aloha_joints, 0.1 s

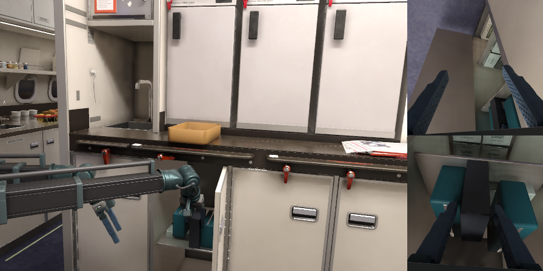R joints 2 157 220 23 -70 -51, 912 -107 111, 36 36 -86, -71 71 0, 51. L joints -21 46 71 0 -65 0, 627 -53 101, 39 -16 -91, 36 93 0, 80. Torso joints 488. Camera 330 -1076 628, 52 84 -16, 85 -53 4
[-0.368, 0.046, 0.071, 0.005, -1.133, -0.005, 1.00, 0.029, 0.157, 0.220, 0.404, -1.217, -0.884, 0.63, 0.488]

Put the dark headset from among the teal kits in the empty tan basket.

[-0.368, 0.046, 0.071, 0.005, -1.132, -0.005, 1.00, 0.029, 0.157, 0.220, 0.405, -1.217, -0.885, 0.61, 0.488]
